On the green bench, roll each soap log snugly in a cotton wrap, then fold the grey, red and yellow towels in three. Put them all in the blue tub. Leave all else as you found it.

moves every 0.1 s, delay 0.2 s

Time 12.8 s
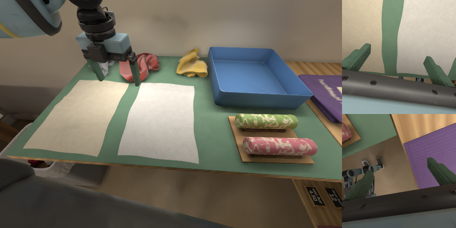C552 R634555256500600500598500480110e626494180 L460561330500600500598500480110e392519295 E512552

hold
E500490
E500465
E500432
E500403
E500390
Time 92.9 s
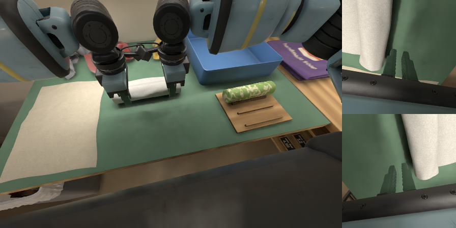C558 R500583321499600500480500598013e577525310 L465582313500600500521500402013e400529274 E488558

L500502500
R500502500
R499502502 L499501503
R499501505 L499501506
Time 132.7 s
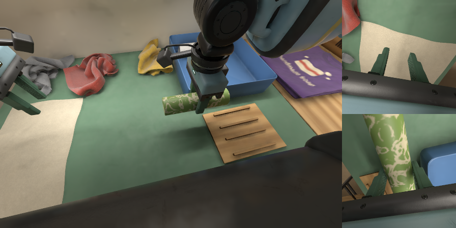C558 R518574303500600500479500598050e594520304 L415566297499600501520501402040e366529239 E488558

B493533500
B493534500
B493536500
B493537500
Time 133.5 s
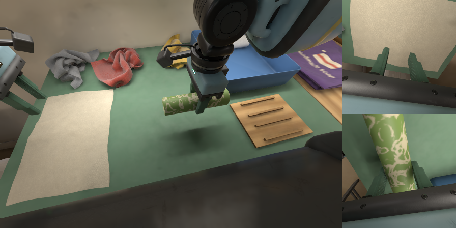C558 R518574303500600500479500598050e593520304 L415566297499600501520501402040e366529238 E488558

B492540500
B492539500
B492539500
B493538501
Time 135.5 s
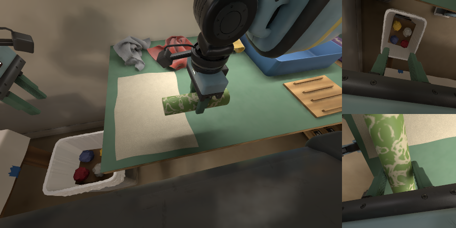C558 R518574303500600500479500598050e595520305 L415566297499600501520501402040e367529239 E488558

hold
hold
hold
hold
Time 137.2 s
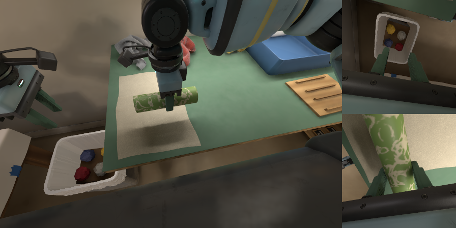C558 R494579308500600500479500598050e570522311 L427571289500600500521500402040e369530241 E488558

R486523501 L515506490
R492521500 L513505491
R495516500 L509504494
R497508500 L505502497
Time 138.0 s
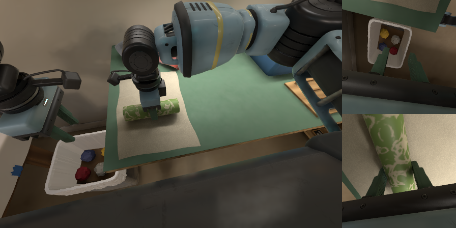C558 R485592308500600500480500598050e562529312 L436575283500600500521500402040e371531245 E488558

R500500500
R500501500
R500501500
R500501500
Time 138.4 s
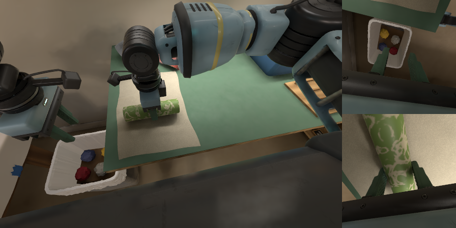C558 R485593308500600500480500598050e562529312 L436575283500600500521500402040e370531245 E488558

R500501500
R500501500
R500501500
R500501500
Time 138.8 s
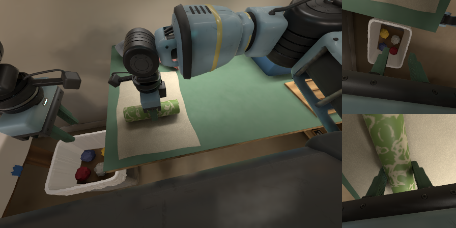C558 R485594308500600500480500598050e562530312 L436575283500600500521500402040e370531245 E488558

R500501500
R500501500
R500501500
R500501500
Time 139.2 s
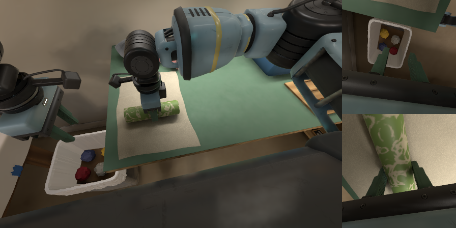C558 R485595308500600500480500598050e562530312 L436575283500600500521500402040e370531245 E488558

R500502500
R500499500
hold
hold
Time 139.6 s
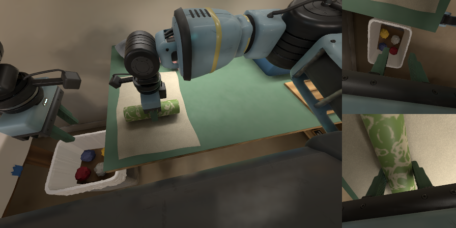C558 R485595308500600500480500598050e562531312 L436575283500600500521500402040e370531245 E488558

hold
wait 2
R500500500500500500510 L502500499
R500500500500499500516 L504500499
L506500499
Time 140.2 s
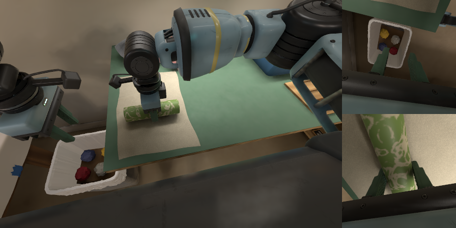C558 R485595308500600500480500598056e562531312 L436575283500600500521500402040e371531245 E488558

R500500499500500500506 L507501499
L508501498
L509501498
L511502498
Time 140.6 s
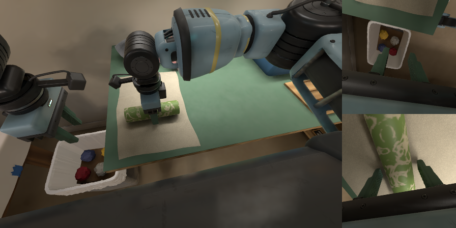C558 R485595308500600500479500598072e562531312 L439576282500600500521500402040e372531247 E488558

L512502497
R501496500 L512503497
R501491500 L512503497
R500487501 L512504497
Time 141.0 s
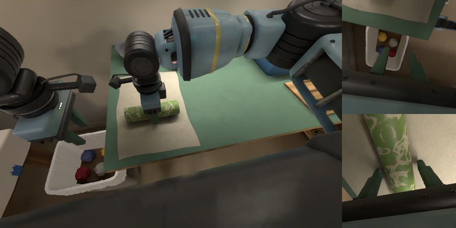C558 R485594308500600500479500598072e562530312 L444577281500600500521500402040e375531251 E488558

R500485500 L513504498
R501483500 L513504498
R503481500 L513505498500500500497
R506480498 L512506498
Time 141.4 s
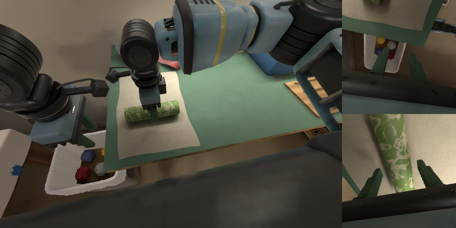C558 R485588308500600500479500598072e563527312 L450578280500600500521500402040e378531255 E488558

R509482494 L512506498
R513488490 L512505498
R516492485e514491498 L512506498e509499509
R517496482 L512507498
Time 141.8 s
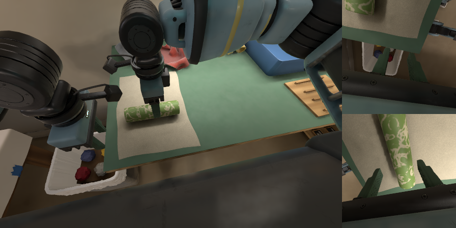C558 R489580306500600500479500598072e567524311 L455581280499600500521500402037e381533259 E488558

R517497482500500500495 L511507499
R517499483 L511507499
R518500484500500500487 L511507499
R518503484 L511508499
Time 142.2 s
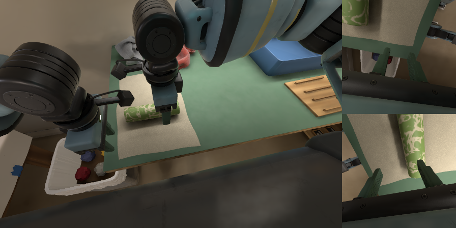C558 R497579298500600500479499598067e573522310 L460584279499600500521500402037e385533263 E488558

R518505485500500499490 L511509500
R519507486 L510509500
R518509487499500500488 L509509500
R516513487 L508510500
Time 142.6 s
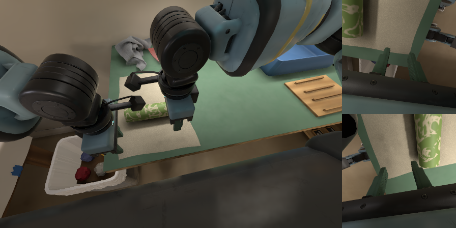C558 R505581292500600501479499598049e580522310 L465588279499600500521500402037e389535267 E488558

R514516489e511506499 L507510500
R508517492e505505500 L505509500
R503519495 L505508500
R501518497 L504508500
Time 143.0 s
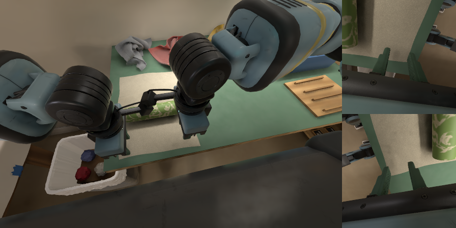C558 R511588287500600500479500598037e585525309 L468592279499600500521500402037e392538269 E488558

R501515499 L504506501
R500513499 L504505500
R500511499 L503504500
R500506500 L501503500
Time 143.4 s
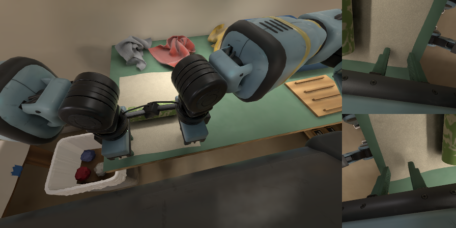C558 R511594286500600500479500598037e584529310 L470595279499600500521500402037e394540270 E488558

hold
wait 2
R500501500 L500500500
R500502500 L500501500
R500503500 L500503500
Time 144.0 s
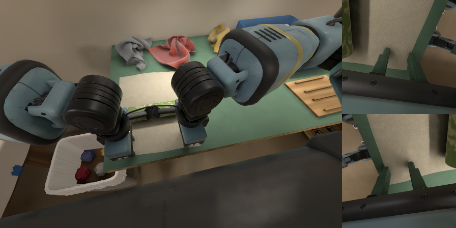C558 R511596286500600500479500598037e584530310 L470595279499600500521500402037e394540270 E488558

R500503500 L500503500
R500503500 L500503500
R500502500 L500503500
R500503500 L500503500
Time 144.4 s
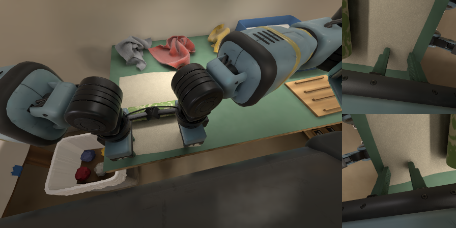C558 R511597286500600500479500598037e584531310 L470596279499600500521500402037e394541270 E488558

R500503500 L500503500500500500497
R500503500
R500504500500500500497
R500503500
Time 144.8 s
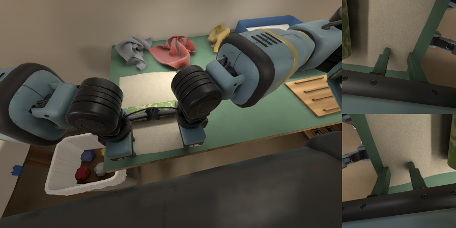C558 R511598286500600500479500598037e584532310 L470597279500600500521500402034e394541271 E488558

hold
R500503502501500500497 L500503501500500500497
hold
R500502504501500500496 L499503502500500500496
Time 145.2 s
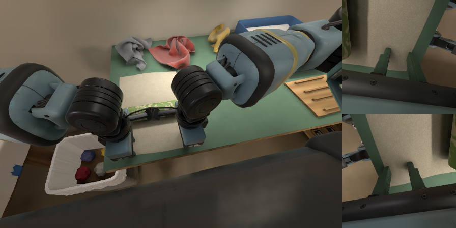C558 R511598286500600500479500598032e584532310 L470597279500600500521500402032e394541271 E488558

R499502505 L499503503
R499503505500501500496 L499503504500500500496
R499503504 L499503505
R499502505501500500495 L499503504500500500495
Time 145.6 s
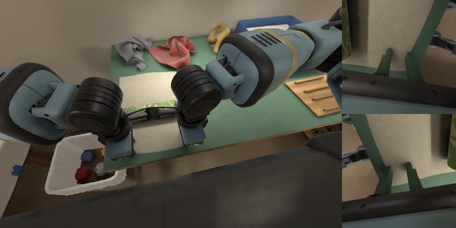C558 R511598287500600500479500598025e584532310 L470597280500600500520500402025e394541271 E488558

R499503505 L499503504
R500503505501500500496 L498503504500500500496
R500503505 L498503504
R499503506500500500492 L498503505500499500492
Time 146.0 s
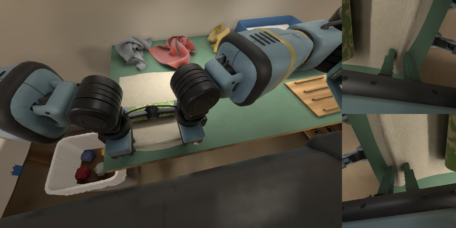C558 R510598287500600500479500598017e584532310 L470597281500600500520500402016e393541270 E488558

R499503508500500500492 L498503507500499500492
R499503507
R500503505501500500495 L499503504
R500502503
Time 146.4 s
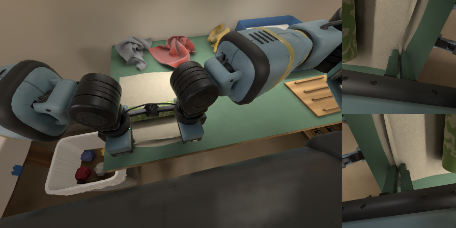C558 R510598289500600499479501598008e584532310 L469597282500600500521500402007e393541270 E488558

hold
R500503502
hold
hold
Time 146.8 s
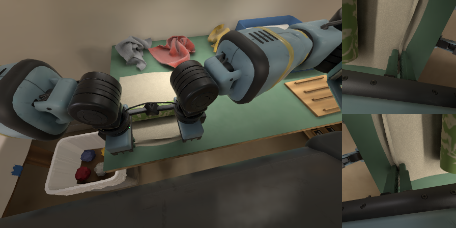C558 R510598289500600500479500598005e584532310 L469597282500600500521500402007e393541270 E488558

R500501502501501499500 L499502502501500501500
R500500502 L499500502
R500499501 L499499501
R500498500 L500499500
R501499498 L500499498
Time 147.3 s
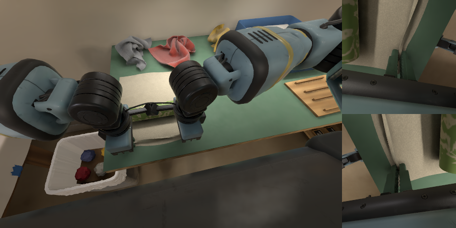C558 R510597289500600500480500598005e584532310 L469596282500600500521500402007e394541270 E488558

R501499497 L501499497
R501500496 L501500495
R501500494 L501500494
R502500493 L501500494
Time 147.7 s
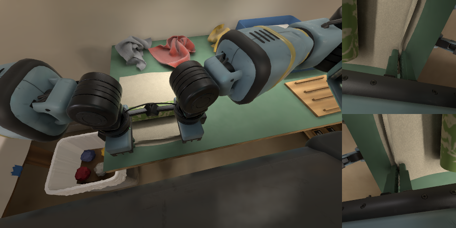C558 R510597288500600501480499598005e584531310 L470596281499600501521501402007e394541270 E488558

R502500493 L501500493
R502500493 L502500492
R501500492 L502500492
R501500491 L501500492
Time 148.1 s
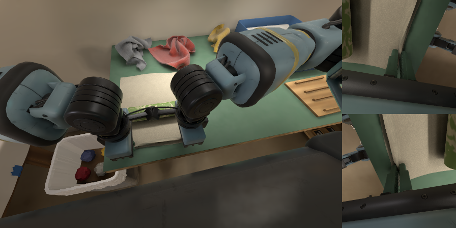C558 R511597285500600501480499598005e583532310 L470596278499600501521501402007e394541270 E488558

R502500491 L501500492
R502500492 L502500492
R502501493 L502500492
R502501493 L501500493
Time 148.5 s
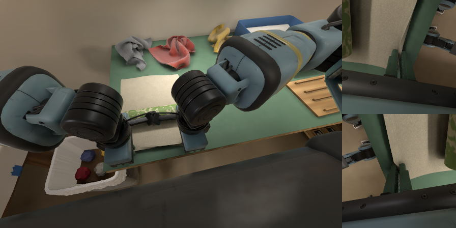C558 R512597282500600501480499598005e583532310 L471596275499600501521501402007e394541271 E488558

R501500493 L501500493
R501500494 L501500494
R501500496 L501500496
R501500497
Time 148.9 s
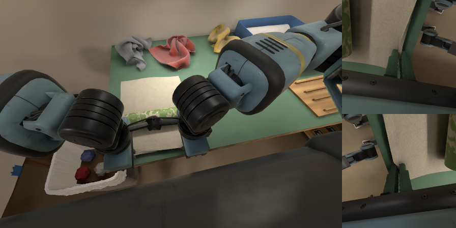C558 R512597279500600501480499598005e582532310 L471596272499600501521501402007e395541271 E488558

L500500498
hold
hold
hold
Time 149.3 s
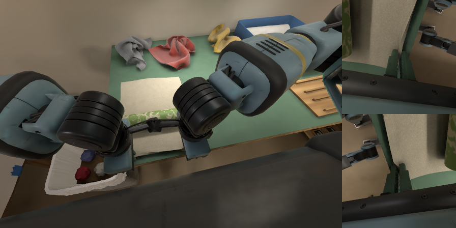C558 R512597279500600501480499598005e582532311 L471596272499600501521501402007e395541271 E488558

R500498501 L500498501
R500496503 L499496503
R499493504 L499494504
R499492505 L499492505
R499491506 L499491506
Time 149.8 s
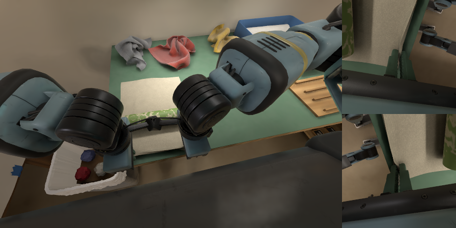C558 R512595280500600500480500598005e582531310 L471595273499600500521501402007e395540271 E488558

R499490507 L498490507
R499488507e501489498 L498488507
R499487506 L499486507
R498486506 L499486506
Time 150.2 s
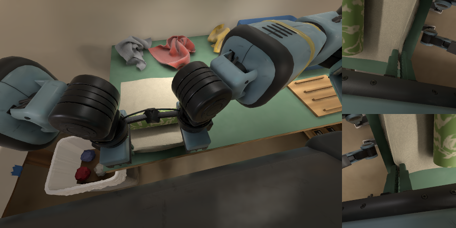C558 R512591283500600500480500598005e583528310 L471590275499600500521501402007e394538271 E488558

R499486507 L499486507
R498486508 L498486509
R498487510 L497487510
R498488511 L497489511
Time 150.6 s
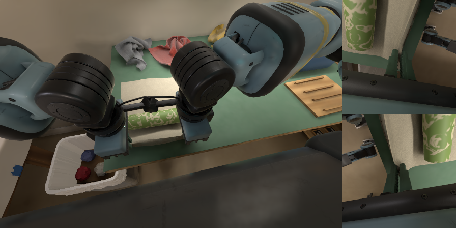C558 R511585286500600501480499598005e584525309 L470584279499600500521501402007e394535271 E488558

R497490512 L498490512e498492499
R497491513 L498491513e501492500
R498492514 L497492514e501495500
R498493514 L497494514e501496500
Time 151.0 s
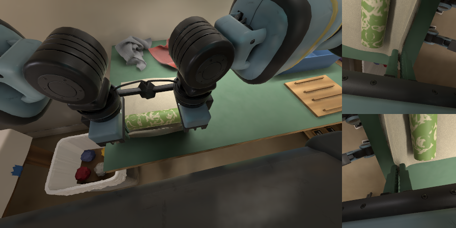C558 R510580291500600501480500598005e585523309 L469579284500600500521501402007e394531270 E488558

R497495515 L496495515
R496497516 L496497516
R497500515 L496500516
R497503515 L497503515
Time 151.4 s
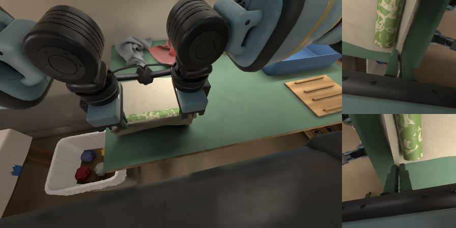C558 R508578298501600500480500598005e585522309 L467577290500600500521500402007e394530270 E488558

R497505515 L497505515
R497505515 L497506515
R498505514e499502501 L497506514
R498506513e500500500 L497506512
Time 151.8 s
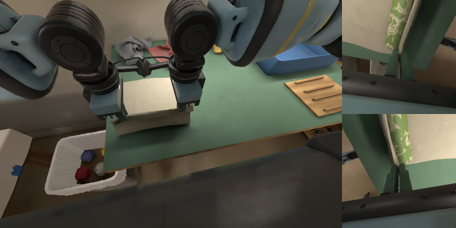C558 R507580304501600500480500598005e584524309 L466579297500600500521500402007e395532271 E488558

R498507511 L498506511
R498506509 L498506509
R499504508 L498504508
R499505506 L498505506
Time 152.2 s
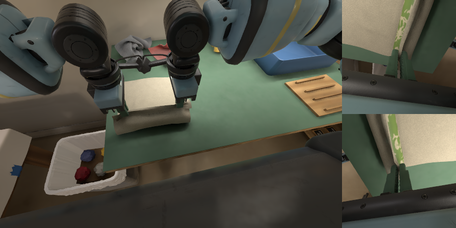C558 R506582309501600501480500598005e583524309 L465580302500600500521500402007e395533271 E488558

R499504505 L499504505
R500502503 L500502503
R500501502500500500513 L500501502500500500511
R500500503 L499500503
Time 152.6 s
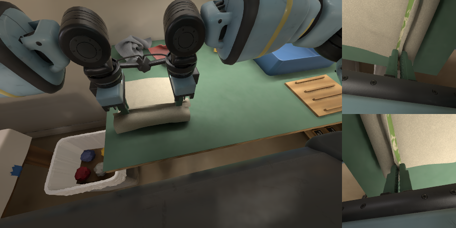C558 R506583311501600501480499598005e583525310 L465582304500600500521500402007e396534271 E488558

R499500505500500500522 L499500505500500500510
R498500506 L499500507
R498501507500500500505 L499501507500500500505
R499501507 L498501506
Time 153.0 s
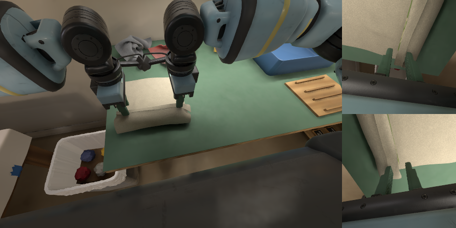C558 R505583313501600501480499598027e582526310 L464582306500600500521500402027e396534272 E488558

R499501507 L498501507
R498501507 L498501507
R498501507 L498501507
R499500507 L499500507
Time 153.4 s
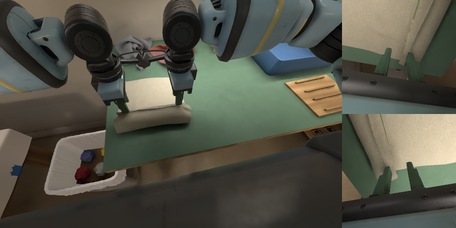C558 R505584316501600501480500598032e582526310 L464583309500600500521500402032e396535272 E488558

R499498506 L499499507
R499494504 L499494504e501493500
R499489501 L500489500
R501487495 L501487495
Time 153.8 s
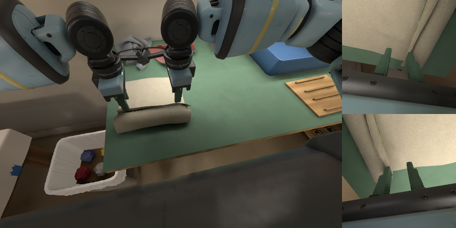C558 R504583319501600501480500598032e581526310 L463582312500600500521500402032e397534273 E488558

R503489489 L503489489
R504492484 L504492484
R504496481 L504496481
R502499487 L502498487
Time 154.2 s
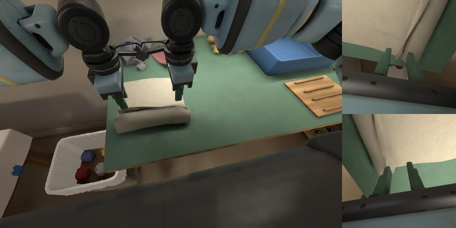C558 R505579315500600501480499598032e582524310 L464578307500600500521500402032e396532272 E488558

hold
hold
R500500500
R500500499500500500494 L500501499500500500495
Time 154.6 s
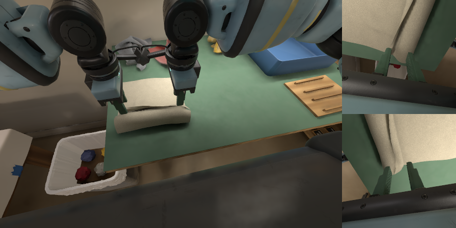C558 R506579311500600501480499598032e583524309 L465577304500600500521500402032e396532271 E488558

R500500497 L502501497
R500501495500500500488 L503501496500500500488
R500502493 L505501494
R500503491500500500496e500499500 L505503492500500500495
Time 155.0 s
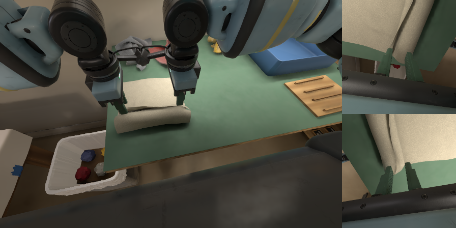C558 R506579310501600501480499598016e583524309 L465578303500600500521501402017e396532272 E488558

R499504490e499499500 L506504490
R499505490e500499500 L506505490
R500506490 L506505491
R500506491 L505505493e502500501
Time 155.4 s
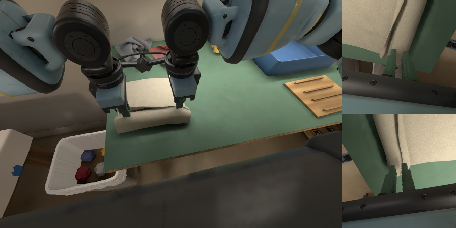C558 R505580306501600501480499598012e583523309 L468579299500600500521501402012e396532272 E488558

R500508493 L504508493e500501500
R500509495 L503509495e502503501
R500509498 L502508498e499503500
R499506500 L501506499
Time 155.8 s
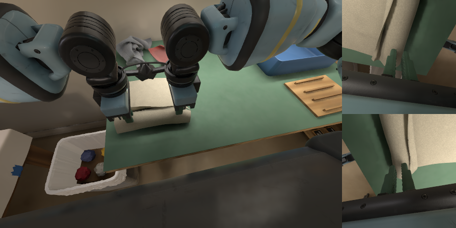C558 R505584303501600501480499598012e582525310 L470582296499600500521501402012e397534273 E488558

R500504500 L500504499
R500501500
hold
hold
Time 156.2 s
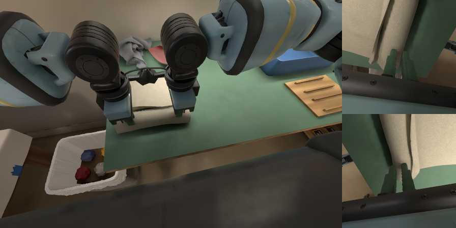C558 R505585303500600501480499598012e582526310 L470584296500600501521501402012e397534273 E488558

hold
hold
hold
hold
